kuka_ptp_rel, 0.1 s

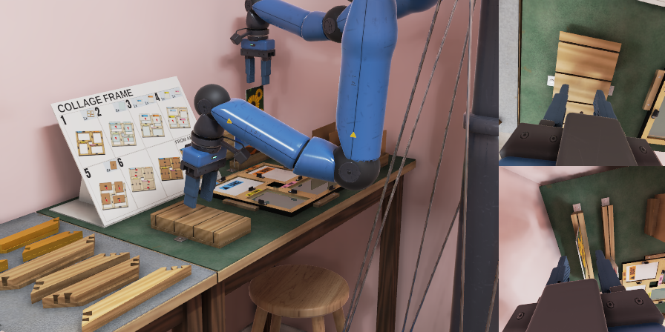R joints 10 59 44 0 -103 80, 717 -332 209, 0 -1 -100, -100 0 0, 45. L joints 15 -4 120 3 -104 -15, 425 299 77, 20 0 -98, -1 -100 0, 44. Torso joints 691. Base. Camera -549 1426 614, 57 -77 -30, -81 -59 -1

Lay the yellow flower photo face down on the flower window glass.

R: PTP_REL {A1 0.09, A2 0.10, A3 -2.58, A4 -0.02, A5 2.42, A6 -0.17}
R: GRIP(39.9)
